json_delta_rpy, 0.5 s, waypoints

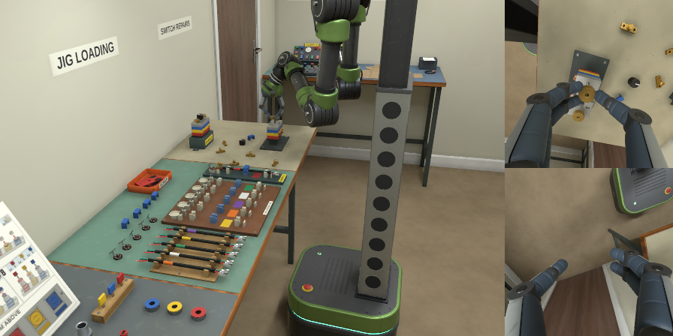R 170 -569 178, 0 0 -100, 25 97 0, 62, tips 0 -40 145, 12 39 146, -12 39 147. L 373 -81 145, -1 0 -100, 98 22 -1, 16, tips 0 16 145, 12 -17 147, -12 -17 146. Base. Camera -155 1704 743, 30 -86 -41, -95 -32 -2

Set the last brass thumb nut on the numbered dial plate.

{"right": {"position": {"x": 0.4, "y": -0.1, "z": -0.1}, "grip": 0.50, "thumb": {"thumb_x": 0.0, "thumb_y": -0.4, "thumb_z": 0.0}, "index": {"index_x": 0.0, "index_y": -0.1, "index_z": 0.0}, "middle": {"middle_x": 0.0, "middle_y": 0.7, "middle_z": 0.0}}, "left": {"position": {"x": 0.5, "y": -0.3, "z": -14.0}, "rotation": {"roll": 0.0, "pitch": -0.3, "yaw": -0.8}, "grip": 0.01, "thumb": {"thumb_x": 0.0, "thumb_y": -7.3, "thumb_z": -2.7}, "index": {"index_x": 0.0, "index_y": 5.2, "index_z": -1.6}, "middle": {"middle_x": 0.0, "middle_y": 5.3, "middle_z": -1.8}}, "base": {"forward": 0.0, "left": 0.3, "turn_left": 0.0}}
